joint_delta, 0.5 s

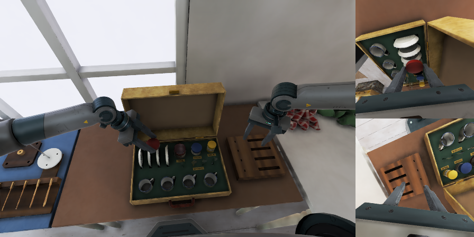R joints 89 64 -119 120 -107 65 -90, 465 -368 168, 0 0 -100, 50 87 0, 66. L joints 58 42 -82 113 -104 59 152, 493 68 156, -4 -49 -87, 100 -7 0, 59. Torso joints 845. Base. Head -5 53. Camera 130 -8 802, 60 -6 -80, -9 -100 0

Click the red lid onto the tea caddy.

R499500500501498500502500 L487355486462386519662490 T501 B500500500
